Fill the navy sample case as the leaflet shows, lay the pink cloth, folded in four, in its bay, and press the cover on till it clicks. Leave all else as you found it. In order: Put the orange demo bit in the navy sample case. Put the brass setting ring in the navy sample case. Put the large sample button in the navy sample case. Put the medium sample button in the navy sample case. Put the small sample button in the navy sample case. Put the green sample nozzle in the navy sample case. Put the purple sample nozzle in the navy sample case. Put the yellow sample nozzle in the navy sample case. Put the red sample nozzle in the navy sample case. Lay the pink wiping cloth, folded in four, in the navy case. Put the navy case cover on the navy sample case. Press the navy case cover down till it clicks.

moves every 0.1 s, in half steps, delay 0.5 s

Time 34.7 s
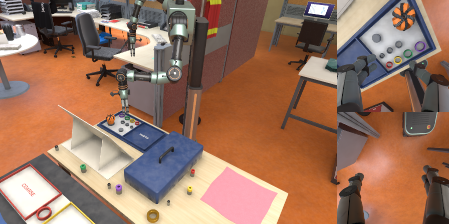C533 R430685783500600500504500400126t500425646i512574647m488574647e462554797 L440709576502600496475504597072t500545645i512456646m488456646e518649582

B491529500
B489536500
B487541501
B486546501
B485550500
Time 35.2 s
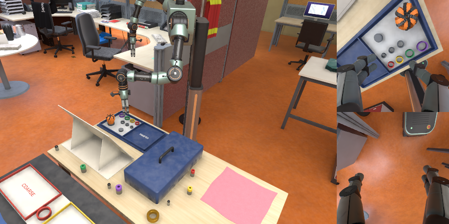C533 R432685780500600500504500400126t500425646i512574647m488574647e464554791 L441709573502600496475505597072t500545645i512456646m488456646e520649576

B483554500
B481560501
B480563501
L504500495 B480566500
B479567500
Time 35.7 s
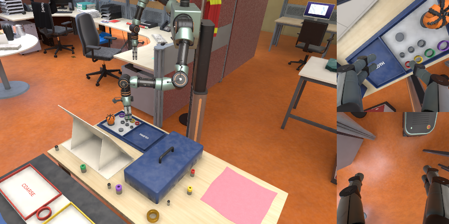C533 R439685758500600500504500400126t500425646i512574647m488574647e472554769 L449709551502600496475504597072t500545645i512456646m488456646e528649554

B478570501
B478569501
B478571501
B478572500
B479570500
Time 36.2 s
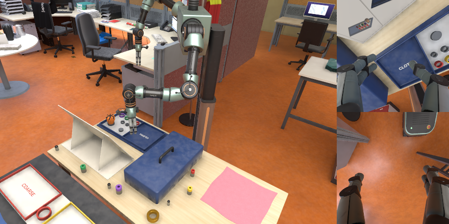C533 R449685729500600500504500400126t500425646i512574647m488574647e481554743 L459709522502600496475504597072t500545645i512456646m488456646e538649528

B479569501
B480565501
B481562501
B481559500
B482556500
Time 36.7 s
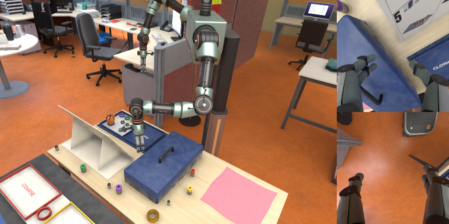C533 R464685688500600500505500400126t500425646i512574647m488574647e497554698 L474709481502600496475504597072t500545645i512456646m488456646e554649483

B484552500
B486547501
B487541501
B489535500
B491530500
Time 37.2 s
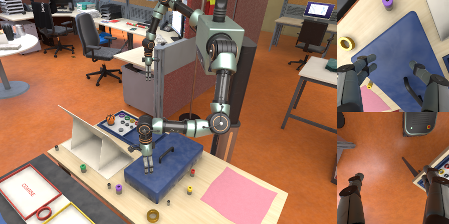C533 R475685654500600500505500400126t500425646i512574647m488574647e508554665 L486709447502600496474504597072t500545645i512456646m488456646e566649451

B493523500
B495517500
B497510500
hold
hold
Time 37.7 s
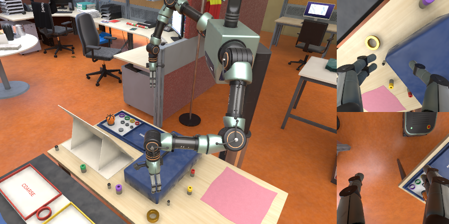C533 R484684631500600500505500400126t500425646i512574647m488574647e515554644 L495709424502600497474504597072t500545645i512456646m488456646e573649430

hold
hold
hold
hold
hold
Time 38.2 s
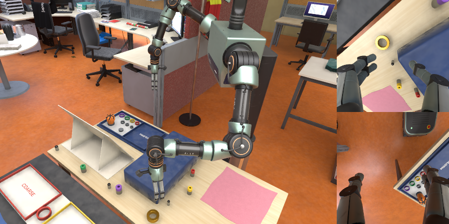C533 R486684625500600500505500400126t500425646i512574647m488574647e517554639 L497709418502600497474504597072t500545645i512456646m488456646e575649425

hold
hold
L501498496500498500500t500499500i500501500m500501500
L497498473501484503500t500497500i500502500m500502500
L491502448505468504500t500491500i500506500m500506500
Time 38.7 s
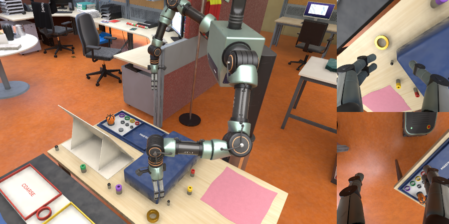C533 R486685625500600500505500400126t500425646i512574647m488574647e517554639 L497709418502600496474504597072t500545645i512456646m488456646e575649425

L489524436505464504500t500497500i500502500m500502500
L491552442503472503500t500492500i500507500m500507500
L496574464501484503500t500503500i500499500m500499500
L500584489i500499500
L503580503
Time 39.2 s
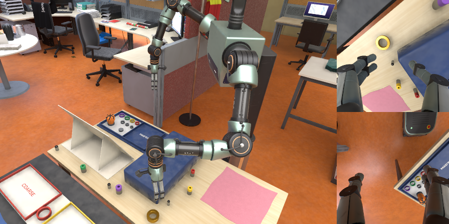C533 R486685626500600500505500400126t500425646i512574647m488574647e517554639 L496709414502600497466503594069t500543645i512457646m488457646e574646422

L502568505499500502500
L503552503
L502538501
L503520499
hold
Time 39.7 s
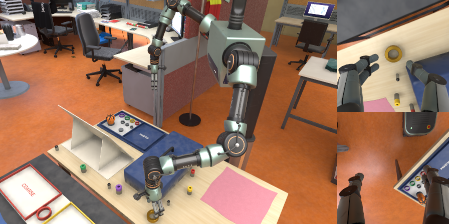C533 R485685625500600500505500400126t500425646i512574647m488574647e517554639 L494726404501600500451500587064t500541645i512460646m488460647e568649427

hold
hold
hold
L503498503t500495500i500505500m500505500
hold
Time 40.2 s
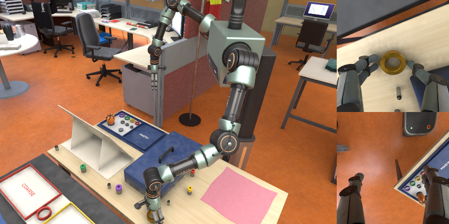C533 R486685625500600500505500400126t500425646i512574647m488574647e517554639 L494737405500600500451500587065t500542645i512459646m488459646e564651431

Lt500495500i500505500m500505500
Lt500495500i500505500m500505500
Lt500495500i500505500m500505500
Li500505500m500505500
Lt500501500i500505500m500505500
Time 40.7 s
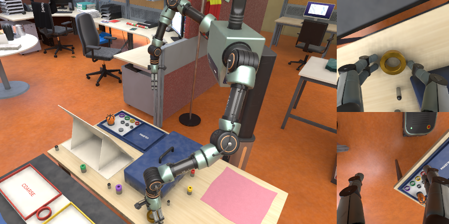C533 R486685625500600500505500400126t500425646i512574647m488574647e517554639 L494737405500600500451500587060t500539645i512462646m488462647e565651431

Lt500498500i500501500m500501500
Lt500493499i500505499m500504499
Lt500486497i500508498m500507498
Lt500485497i500509498m500509498
Li500510498m500510498
Lt500486497
hold
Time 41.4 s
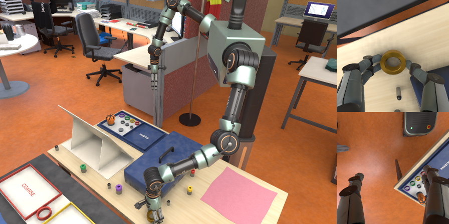C533 R486685625500600500505500400126t500425646i512574647m488574647e517554639 L494737405500600500451500587048t500533645i512468646m488468646e565651431

L502494501
L502476501
L502454501
L504434499
L504420499
L502404501
L501394503
L506390506
L510398512500504500500
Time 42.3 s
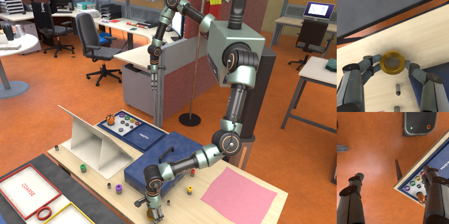C533 R485685625500600500505500400126t500425646i512574647m488574647e517554639 L494731405500600500451500587048t500533645i512468646m488468646e569649427

L515426516500522500500
L517458519501542498500
L514478515501554498500
L510486514500560500500
L510490512500562500500
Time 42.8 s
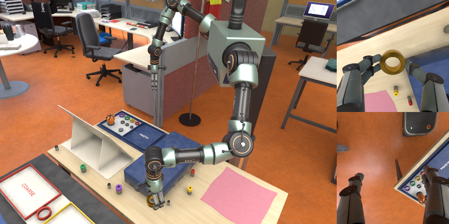C533 R486685625500600500505500400126t500425646i512574647m488574647e517554639 L495705406500600500451500587048t500533645i512468646m488468646e575640415

L512490515500562500500
L514492515500562500500
L514494515501562498500
L512494513501562498500
L512494515502562501500
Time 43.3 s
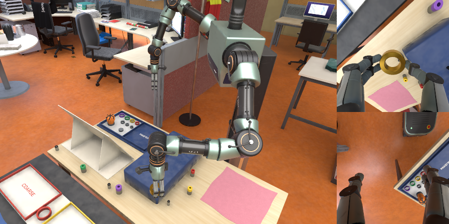C533 R486685625500600500505500400126t500425646i512574647m488574647e517554639 L498697410500600499486501599048t500533645i512468646m488468646e578637412

L514496515502562501500
L514496515500562500500
L512496515500562500500
L512496513500562500500
L514496515500562500500
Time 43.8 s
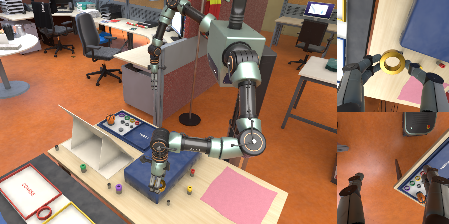C533 R486685625500600500505500400126t500425646i512574647m488574647e517554639 L501696414500600499548500588048t500533645i512468646m488468646e581635411

L514496515500562500500
L512498515500562500500
L512498515500562500500
L512496515500562500500
L514496514500562500500
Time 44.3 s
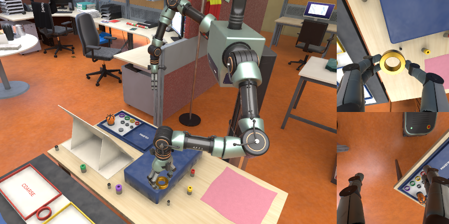C533 R486685625500600500505500400126t500425646i512574647m488574647e517554639 L504695418500600500588500547048t500533645i512468646m488468646e583635410

L514496514500562500500
L514496515500562500500
L512496515500564500500
L512498513500558500500
L507498509500536500500
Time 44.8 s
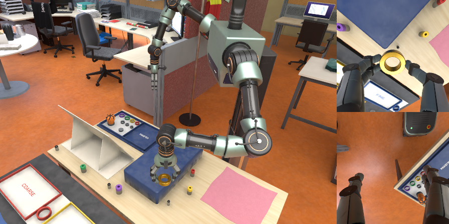C533 R486685625500600500505500400126t500425646i512574647m488574647e517554639 L506695421500600500600500491048t500533645i512468646m488468646e586634410

L505496504
hold
hold
hold
B503495495
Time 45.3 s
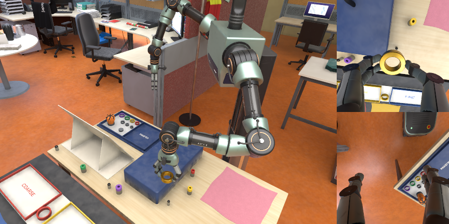C533 R486685625500600500505500400126t500425646i512574647m488574647e517554639 L509696425500600500581500441048t500533645i512468646m488468646e588634410

B509487485
B516477474
B522468464
B527459455
B531453448
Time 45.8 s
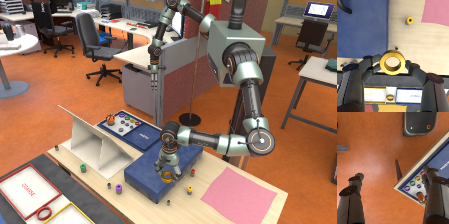C533 R486684626500600500505500400126t500425646i512574647m488574647e517554640 L509696426500600500579500439048t500533645i512468646m488468646e587634411

B535447441
B535446439
B536443437
B536443437
B535446439
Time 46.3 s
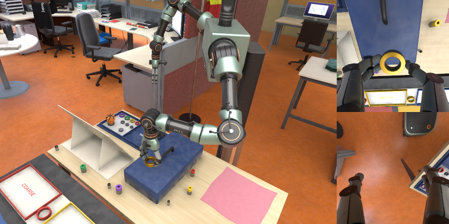C533 R487685659500600500490500400126t500425646i512574647m488574647e521555668 L481696457500600500570500428048t500533645i512468646m488468646e557635432

B532451444
B528456451
B524462458
B519471467
B513481478
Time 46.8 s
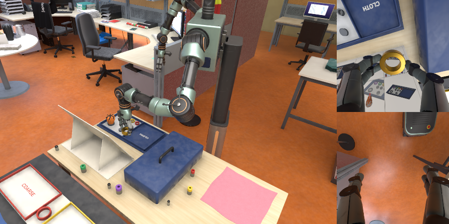C533 R500685710500600500468500405126t500425646i512574647m488574647e535554711 L448696515500600500551500414048t500533645i512468646m488468646e516634472

B507490488
L500500489
hold
hold
hold
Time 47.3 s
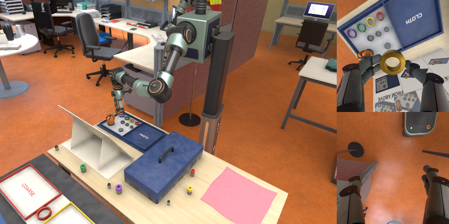C533 R515685741500600499455499411126t500425646i512574647m488574647e549554736 L436695555500600499539500408048t500533645i512468646m488468646e496633502

hold
L502500505
L503522503
L503548499
L501568498
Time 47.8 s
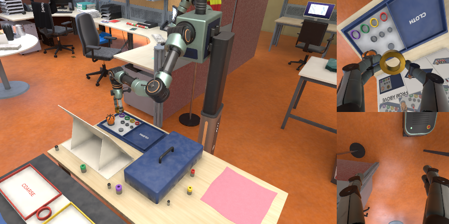C533 R515684740500600500454500411126t500425646i512574647m488574647e550554737 L435696555500600500538500408048t500533645i512468646m488468646e495634503

L501580498
L501584503
L503580503
L503568503
L501556503
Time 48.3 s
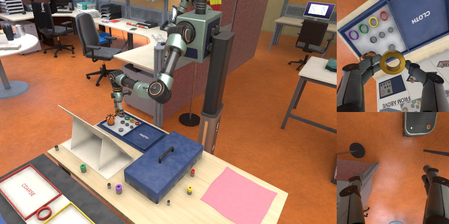C533 R515685741500600500454500411126t500425646i512574647m488574647e550554737 L435705556500600500538500408048t500533645i512468646m488468646e499642509

L500544500
L501530498
L503514499
L503504499
hold
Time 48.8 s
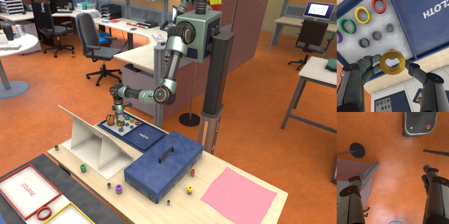C533 R515685741500600500454500411126t500425646i512574647m488574647e549554737 L435726557500600500538500408048t500533645i512468646m488468646e505652521

hold
hold
L501496503
L502496507
L502500507
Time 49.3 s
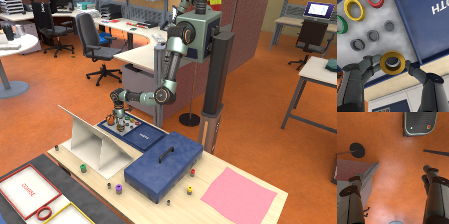C533 R515685741500600500454500411126t500425646i512574647m488574647e550554737 L435731557500600500538500408048t500533645i512468646m488468646e505654524

L501506503
L502508501
L503508499
L503508499
L502510501
L501512503
L501510503
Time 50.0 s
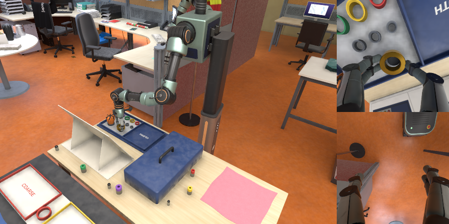C533 R515685741500600500454500411126t500425646i512574647m488574647e550554737 L434732558500600500538500408048t500533645i512468646m488468646e505654526

L501506503
hold
hold
hold
hold
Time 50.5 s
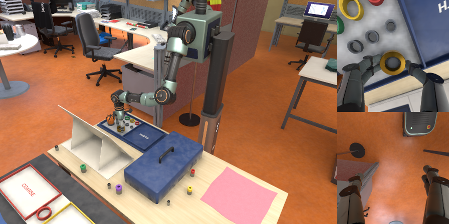C533 R515685740500600500454500411126t500425646i512574647m488574647e549554737 L435735557500600500538500408047t500533645i512468646m488469646e505655527

L501500503t500493499i500505500m500505500
Lt500499500i500500501m500500501
Lt500501500i500498500m500498500
Lt500502500i500497500m500497500
Lt500503499i500496499m500496499
Lt500507500i500492500m500492500
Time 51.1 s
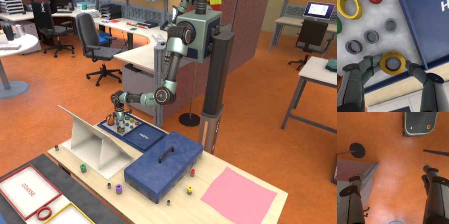C533 R515685741500600500454500411126t500425646i512574647m488574647e549554737 L434736557500600500538500407050t500535645i512468647m488468647e505655527

Lt500507500
Lt500504500
Lt500501500
hold
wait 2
R491498501500474500500t500508500i500492500m500492500 L503478499
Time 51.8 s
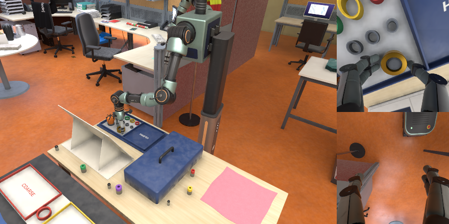C533 R515685741500600500454500411126t500425646i512574647m488574647e549554737 L434736558500600500538500408065t500542645i512461647m488461647e505655528

R482498502500448500500t500512500i500488500m500488500 L503456499
R478498503500440500500t500511500i500489500m500489500 L501444498
R478498503500438500500t500509499i500490499m500490499 L501442498
R479498505499436502500t500507500i500489500m500489500 L503444499
R488498504499452502500t500506500i500489500m500489500 L503452499
R497498503501476503500t500506500i500488500m500488500 L503468499
Rt500507500i500489500m500489500
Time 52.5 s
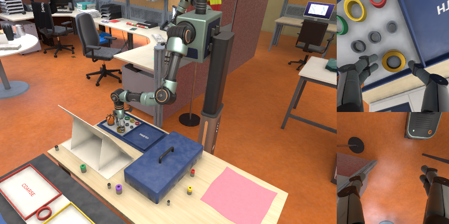C533 R513685741500600500472500404118t500432646i512566647m488566647e546554735 L435731558499600500538500408066t500543645i512459647m488460647e505654525

R503498499500500500500t500507500i500489500m500489500
Rt500508500i500488500m500488500
Rt500508500i500488500m500488500
Rt500509500i500488500m500488500
Rt500509500i500488500m500488500
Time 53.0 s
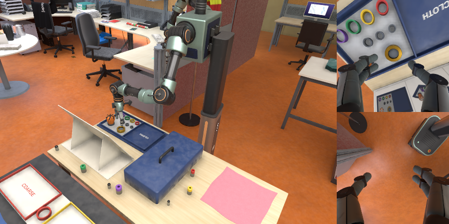C533 R508685742499600500516500401087t500445646i512548647m488548647e542554733 L434719558500600500538500408066t500542645i512459647m488460647e504650518

R505496498t500509500i500489500m500489500
R508496496t500512500i500494500m500494500
R505496498t500512500i500496500m500496500
Rt500512500
Rt500505499i500495499m500495499
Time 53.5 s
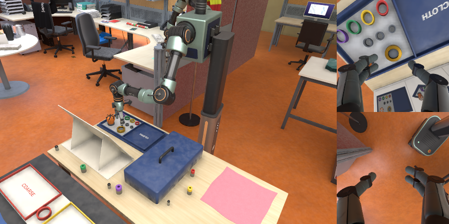C533 R508685742500600500516500401058t500456646i512532647m488532647e541554733 L434719558500600500538500408066t500542645i512459647m488460647e504650519

Rt500503500i500499500m500499500
Rt500503500
R504498499500502500500t500503500
R506496502500504500500
R504492506499508502500
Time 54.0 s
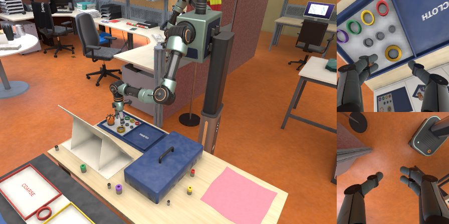C533 R509684742500600500516500401033t500473646i512523647m488523647e542554733 L435719558500600500538500408066t500542645i512459647m488460647e504650519

R505490510501510503500
R506490513501514503500
R508488513502518501500
R508486518502522501500
R508484520501524503500
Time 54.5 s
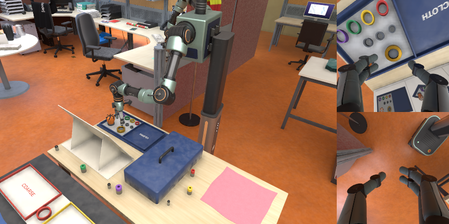C533 R509684743499600500513500401029t500476646i512522647m488522647e543554734 L434719558500600500538500408066t500542645i512459647m488460647e504650519

R510482520499528504500
R513482522499530502500
R514480526501534503500
R515480529501538503500
R517480529501540504500
